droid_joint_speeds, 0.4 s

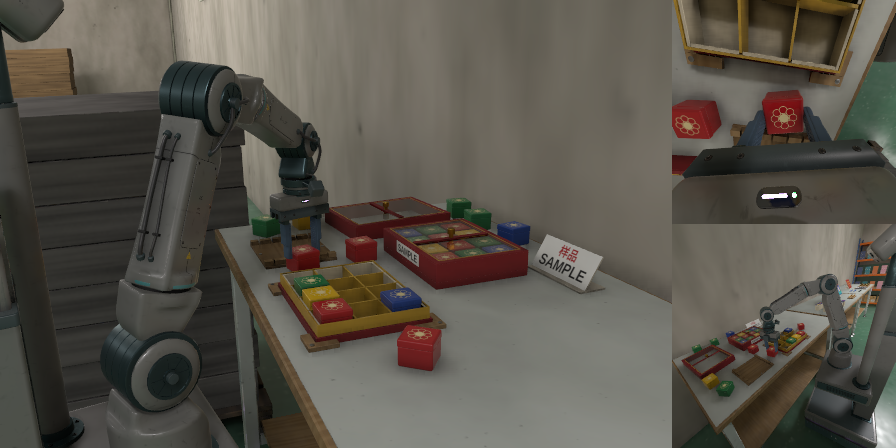R joints -12 14 29 102 -8 65 -50, 431 269 54, 1 0 -100, -100 -5 -1, 53. Torso joints 277. Base. Camera -89 -847 453, 46 85 -27, 88 -48 -3

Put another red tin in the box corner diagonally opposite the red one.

[0.24, -0.07, -0.14, -0.18, 0.09, 0.23, -0.16, 0.57, 0.000, 0.000, 0.000, 0.000]
